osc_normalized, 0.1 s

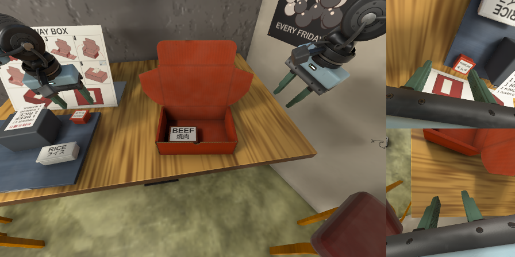R 571 -255 183, 18 19 -97, 83 49 25, 41. L 611 375 129, 19 6 -98, -27 96 0, 69. Base. Head 0 50. Camera 226 0 456, 64 0 -77, 0 -100 0

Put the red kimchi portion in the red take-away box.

[0.000, 0.000, 0.000, 0.000, 0.000, 0.000, 0.26, 0.028, 0.138, -0.002, 0.006, -0.016, -0.138, -0.25, 0.000, 0.000, 0.000, 0.000, 0.000]
